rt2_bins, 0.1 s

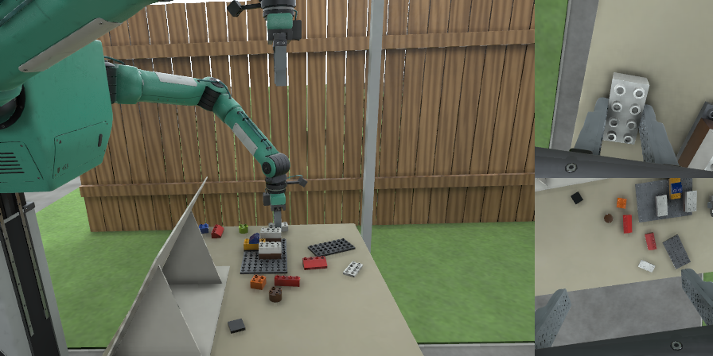R 579 7 503, 0 0 -100, 0 100 0, 110. L 571 331 21, 0 0 -100, 6 -100 0, 31. Base. Camera 548 -773 521, -1 96 -29, 100 -1 -4

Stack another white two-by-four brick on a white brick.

0 128 128 128 128 128 128 0 127 125 136 127 129 126 206 128 128 128
